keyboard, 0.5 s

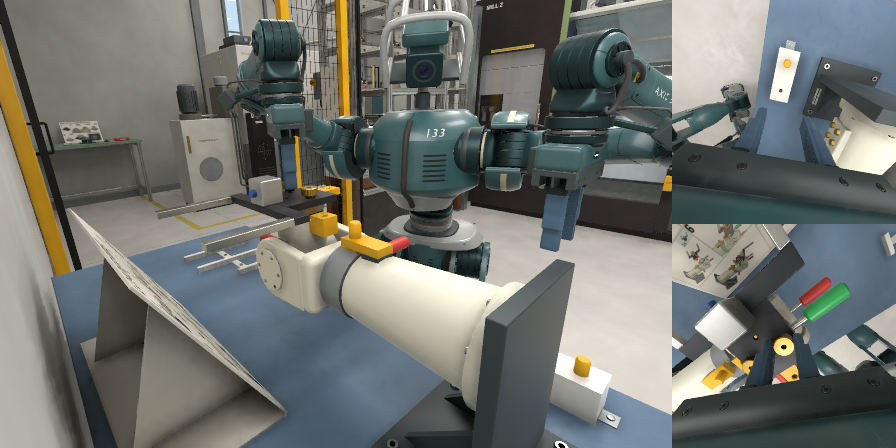R -84 115 591, 0 100 0, -27 0 96, 25. L 286 174 439, -1 100 0, -75 0 -66, 44. Base. Camera 417, -1 32 95, 100 4 0

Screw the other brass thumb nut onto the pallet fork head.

R> e57 x5
